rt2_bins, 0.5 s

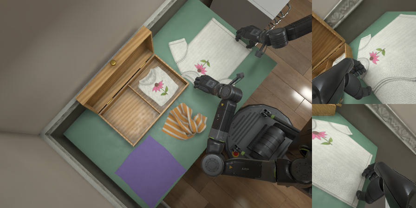R 535 -176 815, 0 0 -100, 100 0 0, 46, tips 15 16 124, 21 77 125, 4 77 125, -12 78 122, -27 80 109. L 534 124 815, -1 0 -100, -100 0 1, 45, tips 15 -17 124, 21 -77 125, 4 -77 125, -12 -78 122, -28 -80 109. Base. Camera 529 511 2115, 10 -12 -99, -75 -66 0

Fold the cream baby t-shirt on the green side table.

0 128 128 117 128 128 128 132 128 128 128 128 128 128 128 128 128 128 128 128 128 128 128 128 128 117 128 128 128 134 128 128 128 128 128 128 128 128 128 128 128 128 128 128 128 128 128 128
